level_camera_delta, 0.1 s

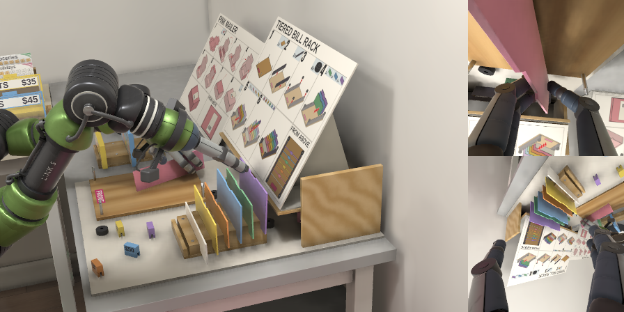R -78 450 1000, 33 70 63, -88 0 47, 126, tips 0 -75 146, 12 74 147, -12 74 147. L -127 647 1409, 56 82 15, -30 2 95, 0, tips 0 9 143, 12 -8 145, -12 -4 145. Base. Camera 691, -2 41 91, 100 5 0

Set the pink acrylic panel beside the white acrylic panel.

R500500500i500500500m500500500 L526504513506508501500t500489495i500509496m500511495 B500500500
